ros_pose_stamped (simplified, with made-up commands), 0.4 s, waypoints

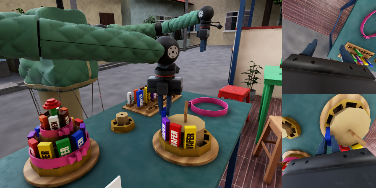R 795 -123 123, 0 0 -100, 96 26 0, 15. L 716 540 267, 0 0 -100, 12 -99 0, 74. Base. Camera 1057 -616 391, -56 76 -34, 81 58 -4
right_pose: {position: {x: 0.7951, y: -0.1232, z: 0.1232}, orientation: {x: -0.607, y: -0.794, z: 0.000, w: 0.001}}
right_gripper: {position: 0.0150}
left_pose: {position: {x: 0.7163, y: 0.5399, z: 0.2674}, orientation: {x: -0.998, y: -0.060, z: 0.002, w: 0.000}}
left_gripper: {position: 0.0740}
base: {forward: 0.0000, left: 0.0000, turn_left: 0.000}

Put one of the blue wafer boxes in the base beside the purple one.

right_pose: {position: {x: 0.7948, y: -0.1227, z: 0.1129}, orientation: {x: -0.607, y: -0.794, z: 0.000, w: 0.001}}
right_gripper: {position: 0.0096}
